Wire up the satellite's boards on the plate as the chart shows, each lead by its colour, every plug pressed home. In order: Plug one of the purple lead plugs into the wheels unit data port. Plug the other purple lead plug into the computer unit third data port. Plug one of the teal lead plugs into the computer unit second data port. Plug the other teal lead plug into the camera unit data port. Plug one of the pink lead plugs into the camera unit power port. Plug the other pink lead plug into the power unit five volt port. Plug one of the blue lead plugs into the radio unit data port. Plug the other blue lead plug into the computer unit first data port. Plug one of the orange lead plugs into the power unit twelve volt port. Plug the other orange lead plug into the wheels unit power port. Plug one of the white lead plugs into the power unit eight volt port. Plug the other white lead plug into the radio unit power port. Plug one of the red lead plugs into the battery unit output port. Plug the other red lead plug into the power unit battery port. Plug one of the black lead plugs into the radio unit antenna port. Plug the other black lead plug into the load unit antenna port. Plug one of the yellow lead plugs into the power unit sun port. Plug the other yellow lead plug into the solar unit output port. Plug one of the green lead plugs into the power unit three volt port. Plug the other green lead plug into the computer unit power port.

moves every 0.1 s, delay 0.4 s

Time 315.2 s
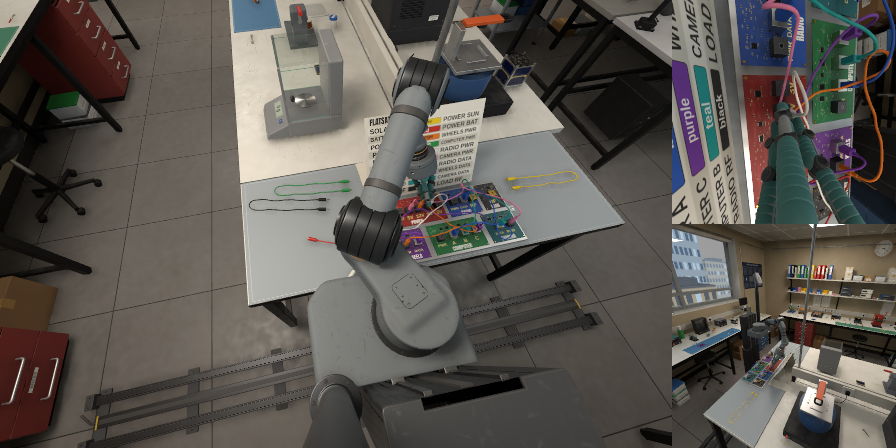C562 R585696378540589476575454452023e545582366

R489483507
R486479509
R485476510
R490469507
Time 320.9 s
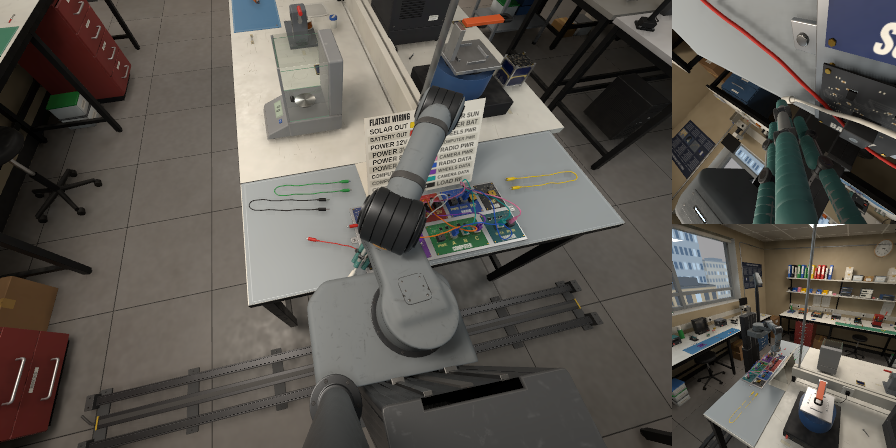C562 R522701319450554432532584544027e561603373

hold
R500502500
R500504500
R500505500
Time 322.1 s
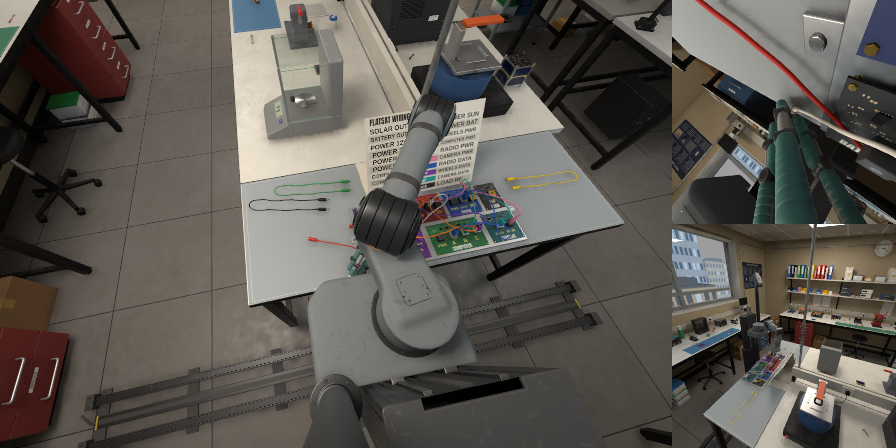C562 R519705316452554432531584545027e559607374

hold
R500502500500500499483
R500503500
hold
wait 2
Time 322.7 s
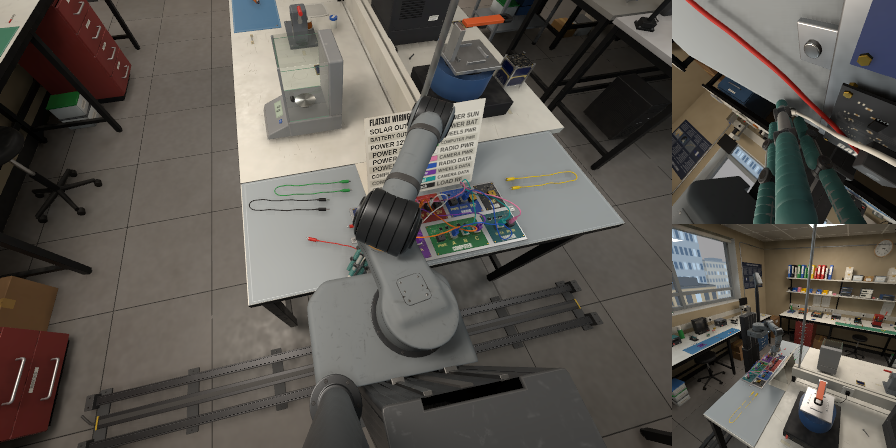C562 R519706316452554432531584545027e559608374

hold
hold
R500500499500500500504
hold
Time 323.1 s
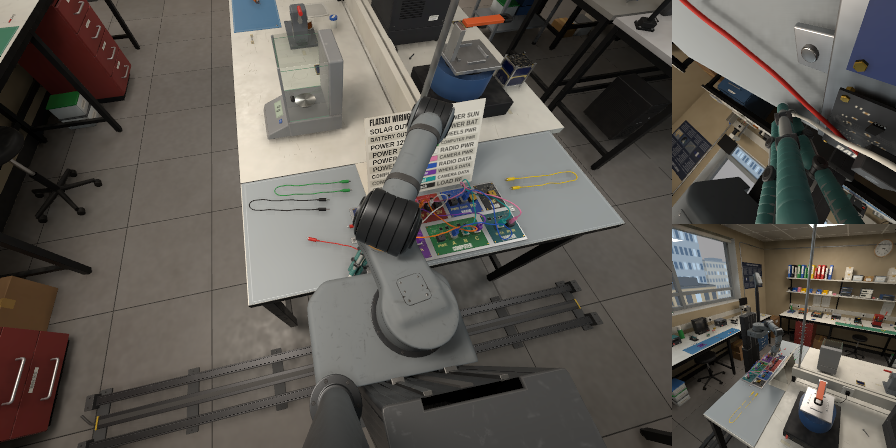C562 R519707316452555432532584545016e559608374

hold
R500500500
hold
hold
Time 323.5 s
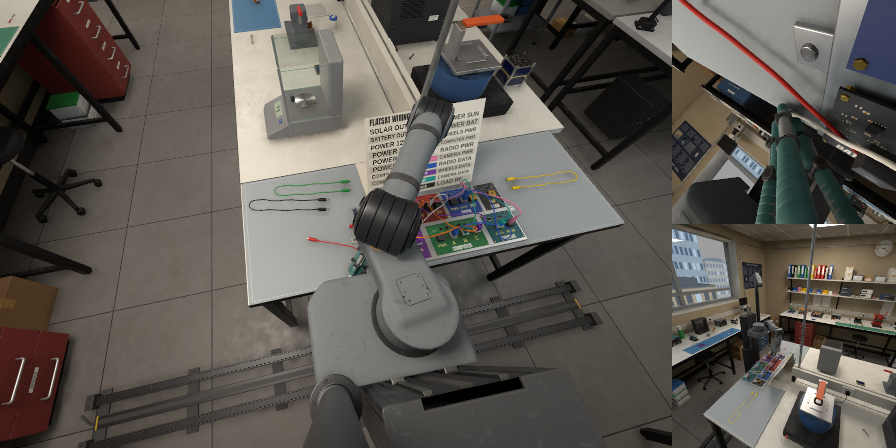C562 R519707316452555432532584545016e559608374

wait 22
R500491500
R500480500
R500468500
R500459500
R500448501
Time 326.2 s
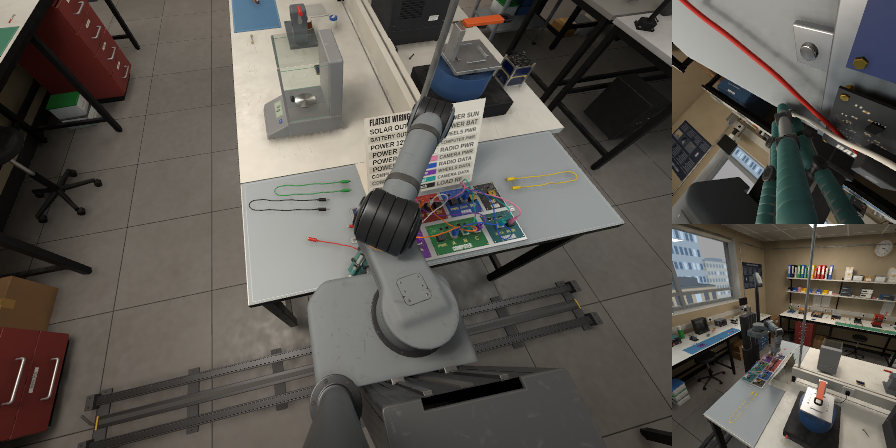C562 R519706316452555432532584545016e559608374

R500441501
R500437501498500501500
R501436502497500502500
R501437503497501502500
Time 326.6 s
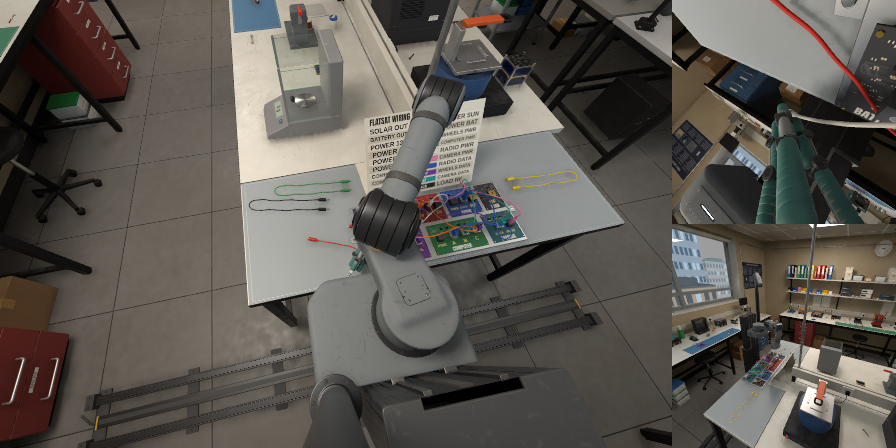C562 R519691316452556432532583546016e558595372

R502437505497501503500
R503438507496502503500
R505441512494503504500
R511461528491507507500
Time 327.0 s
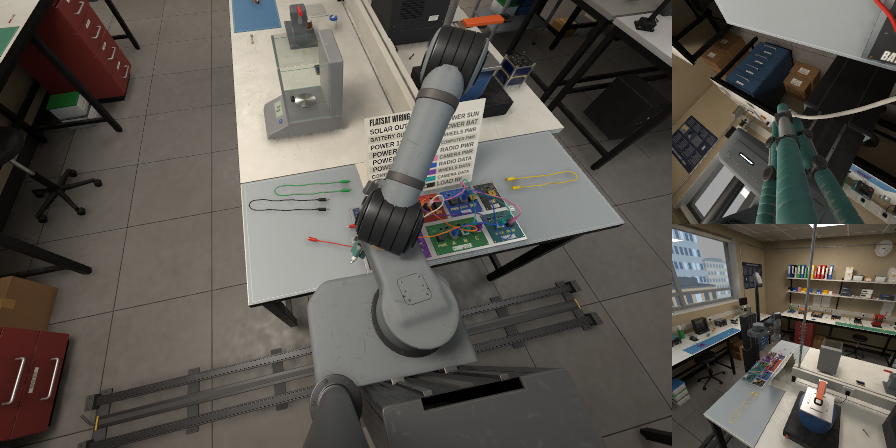C562 R520664317452556433533583545016e554568362

R519483545488511510500
R527500555489514510500
R532508556493516507500
R533510552497517504500
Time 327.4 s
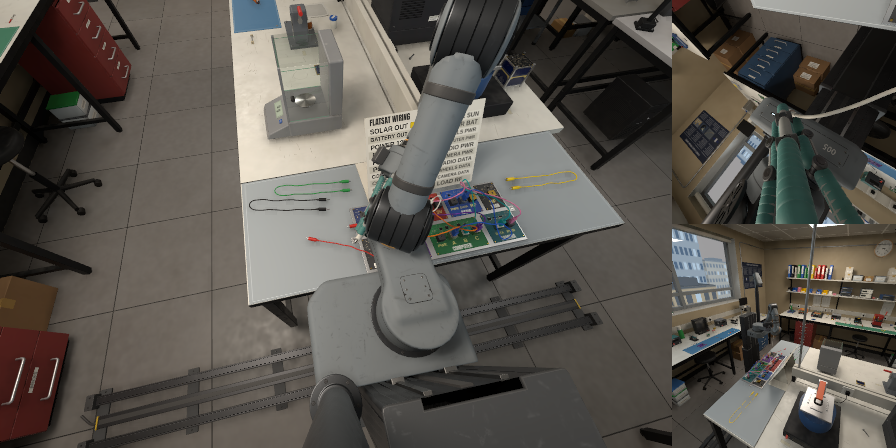C562 R521638322447552433532585541016e550549346

R535510550500517502500
R538511550502517499500
R541513549503517496500
R545514546504518492500
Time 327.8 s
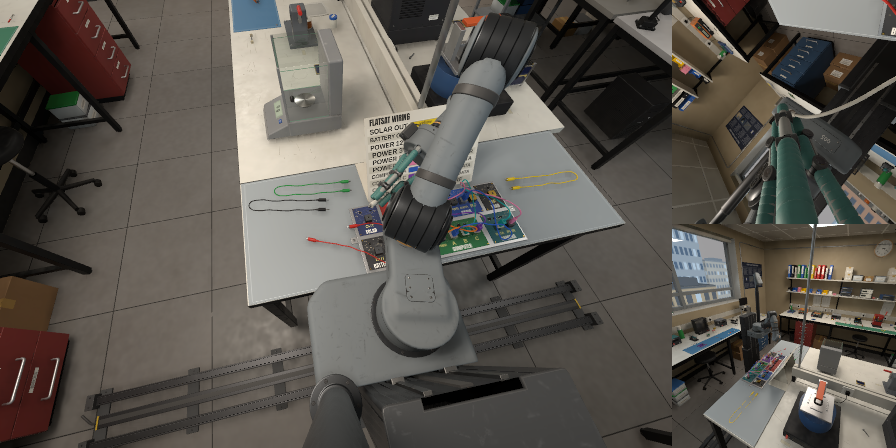C562 R532638344429535439528594522016e567562358

R547513542506519488500
R548513536507518483500
R548513530507517479500
R545512523506515476500e496485484
